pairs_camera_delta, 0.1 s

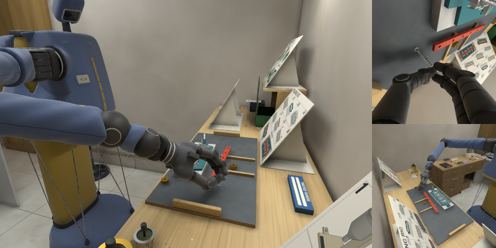R 106 158 662, 80 41 43, 16 -85 51, 0, tips 0 -8 176, 15 8 177, -15 6 177. Base. Camera 428, -2 -95 -31

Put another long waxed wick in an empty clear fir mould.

position x=-2 y=-11 z=+0 rotation rx=+0.1 ry=+0.5 rz=+0.2 grip=+1 thumb thumb_x=+0 thumb_y=+3 thumb_z=-1 index index_x=+0 index_y=-3 index_z=-1 middle middle_x=+0 middle_y=-3 middle_z=-1 | base forward=+0 left=+0 turn_left=+0.0
